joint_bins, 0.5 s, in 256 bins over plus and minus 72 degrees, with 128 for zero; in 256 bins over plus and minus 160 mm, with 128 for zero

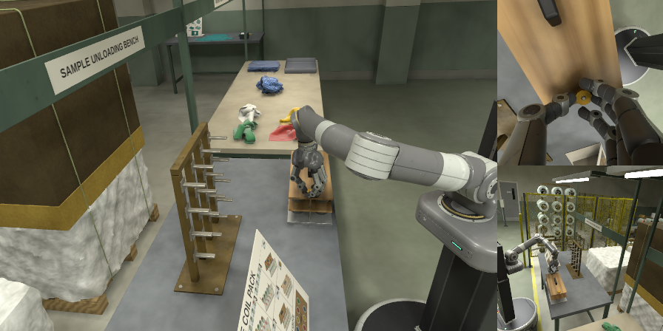R joints -7 67 -85 108 35 99 100, 389 -368 155, -6 6 -100, -68 72 9, 25, tips 0 -19 175, 30 7 174, 0 29 180, -30 7 174. Torso joints 761. Base. Camera 895 624 902, -23 -84 -50, -95 30 -5

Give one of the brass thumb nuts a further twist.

124 128 125 135 134 124 127 20 128 116 133 128 128 128 128 149 135 128 128 128 128 128 128 128
